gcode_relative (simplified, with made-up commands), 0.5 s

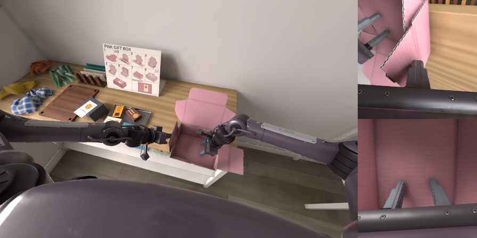R 416 -54 877, 1 32 -95, 100 0 0, 45. L 413 125 966, 49 -50 -71, 29 86 -41, 0. Base. Head 12 55. Camera 124 16 1552, 56 12 -82, 21 -98 0

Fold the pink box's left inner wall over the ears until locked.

T1 G91 G1 X-3.4 Y-9.1 Z75.2 A-6.0 B-0.3 C0.0 S55.7
T2 G91 G1 X14.4 Y54.5 Z-38.6 A-1.0 B-0.2 C-0.9 S0.5
